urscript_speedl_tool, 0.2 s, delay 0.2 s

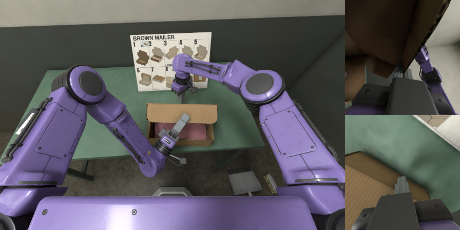R 45 617 472, 0 99 -12, 72 9 68, 0. L 49 481 283, 59 -34 73, -2 -91 -41, 6. Base. Head 0 58. Camera 1514, 0 85 52, 100 0 0

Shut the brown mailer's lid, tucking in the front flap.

speedl(in_tool([0.000, 0.000, 0.000, 0.00, 0.00, 0.00]), a=5) # right
rq_move(255) # right
speedl(in_tool([0.000, 0.000, 0.000, 0.00, 0.00, 0.00]), a=5) # left
rq_move(255) # left
set_base([0.000, 0.000, 0.00])
set_head([0.00, 0.00])
